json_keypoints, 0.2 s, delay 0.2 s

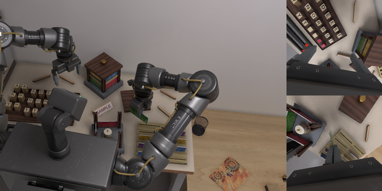R 448 -218 153, 3 1 -100, 87 -49 2, 2. L 540 150 201, 0 0 -100, 78 -62 0, 110. Base. Camera -410 -260 1266, 65 3 -76, 15 -98 10
{"right": {"points": [444.1, -218.7, 272.7, 438.3, -212.3, 152.5, 457.3, -223.0, 153.0]}, "left": {"points": [540.7, 150.0, 320.5, 591.1, 109.0, 200.5, 489.6, 190.3, 200.5]}, "base": [0.0, 0.0, 0.000]}

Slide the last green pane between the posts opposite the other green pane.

{"right": {"points": [418.8, -189.3, 297.9, 416.7, -180.8, 177.8, 430.4, -195.4, 178.2]}, "left": {"points": [540.6, 150.2, 320.5, 591.1, 109.2, 200.6, 489.6, 190.4, 200.5]}}
